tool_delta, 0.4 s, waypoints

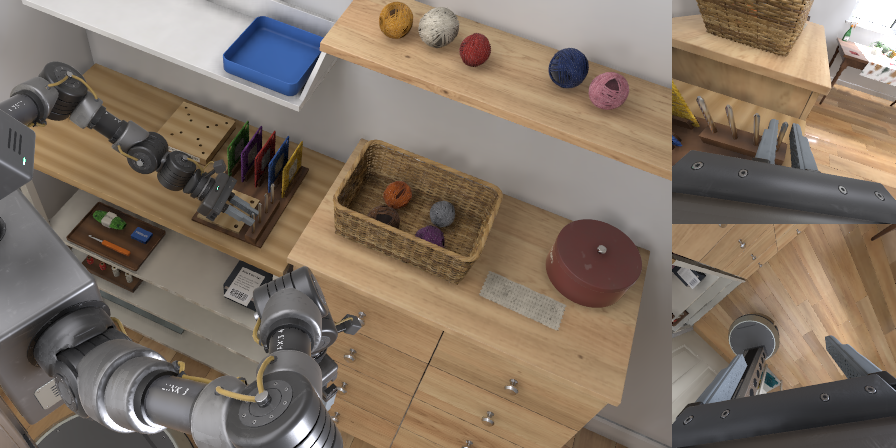R 40 1077 480, 0 100 0, 69 0 -73, 110. L -86 1320 1015, 86 44 -26, -29 0 -96, 18. Base. Camera 1415, 7 79 60, 100 -9 0

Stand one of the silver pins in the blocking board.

R500500500 L501500509500500500482 B500500500
